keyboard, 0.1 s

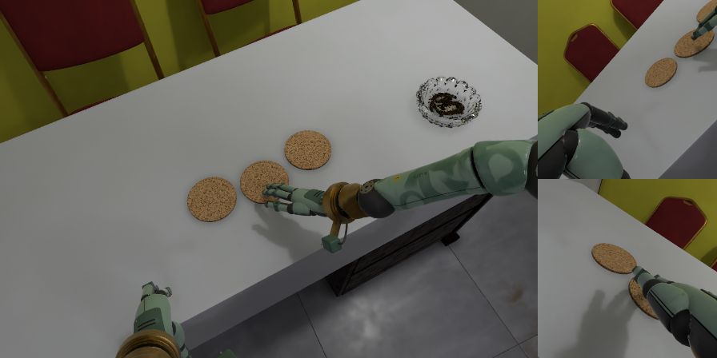R 10 636 264, -25 95 -21, -65 0 76, 25, tips 47 87 62, 22 120 81, 4 129 85. L -163 533 78, 0 100 0, 46 0 -89, 81, tips 13 10 103, 18 -89 104, 3 -90 105. Camera 1420, -5 87 50, 100 6 0

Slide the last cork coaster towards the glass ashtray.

R> f9 x1
